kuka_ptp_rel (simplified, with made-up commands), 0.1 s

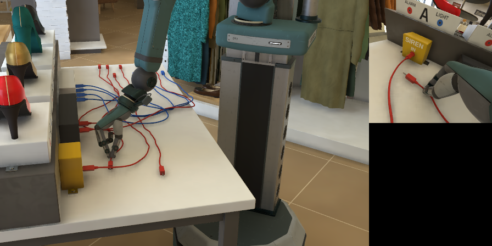R joints 28 64 101 -28 33, 594 -250 14, 30 21 -93, 59 -81 0, 0, tips 17 42 124, 17 51 125, 6 44 64. Torso joints 699. Base. Camera 1583 372 628, -85 -34 -41, -38 93 2

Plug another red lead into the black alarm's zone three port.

PTP_REL {A1 0.02, A2 -0.14, A3 0.04, A4 0.10, A5 -0.02}
SET_thumb({thumb_x 0.0, thumb_y -11.0, thumb_z 4.0})
SET_index({index_x -2.0, index_y 11.0, index_z 4.0})
SET_middle({middle_x 0.0, middle_y 0.1, middle_z 3.9})
